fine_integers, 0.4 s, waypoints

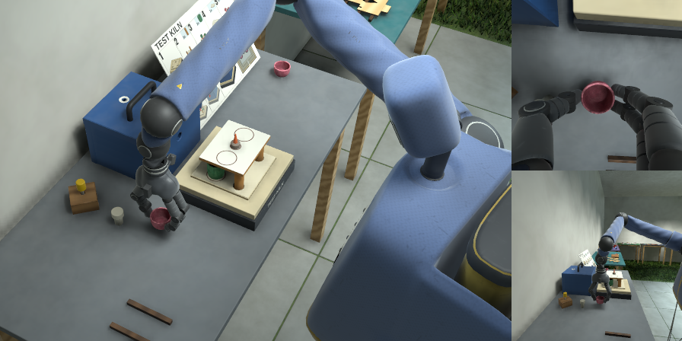R 629 174 856, 0 1 -100, -97 -26 0, 45, tips 0 -34 177, 15 33 178, -15 33 178. Base. Camera -203 842 2164, 42 -54 -73, -75 -66 5
62905,17372,85647,-24866,19096,45,4497,0,-3428,17660,1517,3331,17817,-1517,3307,17769,0,0,0

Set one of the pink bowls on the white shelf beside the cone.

61306,7856,96887,-24562,19517,22,3001,0,-2644,17493,1517,2680,17614,-1517,2730,17658,1,-3,0
